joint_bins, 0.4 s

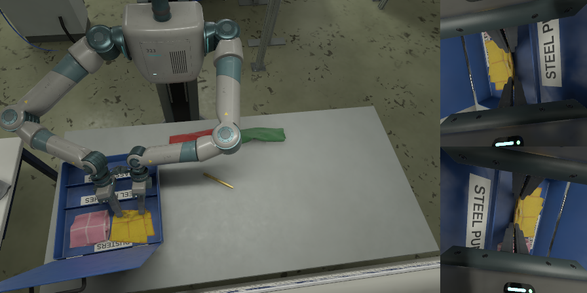R joints 65 54 -81 116 46 -65 -28, 656 -255 910, 53 13 -84, 84 7 54, 3. L joints 80 -1 -101 90 45 -76 13, 652 -164 909, 55 -12 -83, -84 -7 -55, 4. Torso joints 758. Base. Camera 952 91 2045, -45 8 -89, 11 99 4

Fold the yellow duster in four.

127 128 128 128 127 128 129 0 128 128 128 129 128 128 128 0 128 128 128 128
